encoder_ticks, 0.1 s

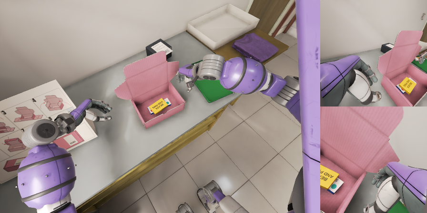R joints 70 47 -45 111 35 -82 50, 551 -208 901, 1 0 -100, 100 -7 1, 54, tips 15 12 124, 21 81 125, 4 81 125, -13 82 122. L joints 72 36 -26 79 84 -72 8, 591 151 951, -23 -60 -77, -93 36 0, 24, tips 15 -27 124, 21 -66 126, 4 -66 126, -13 -66 122. Torso joints 419. Base. Camera 243 101 1453, 44 -24 -87, -56 -83 -6
2845,2584,1534,3316,2442,1114,2616,54,15,12,124,21,81,125,4,81,125,-13,82,122,2863,2462,1748,2951,3006,1231,2142,24,15,-27,124,21,-66,126,4,-66,126,-13,-66,122,419,0,0,2048

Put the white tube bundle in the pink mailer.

2816,2644,1570,3312,2468,1144,2610,54,15,12,124,21,81,125,4,81,125,-13,82,122,2864,2462,1747,2951,3006,1231,2142,23,15,-27,124,21,-66,126,4,-66,126,-13,-66,122,419,0,0,2048
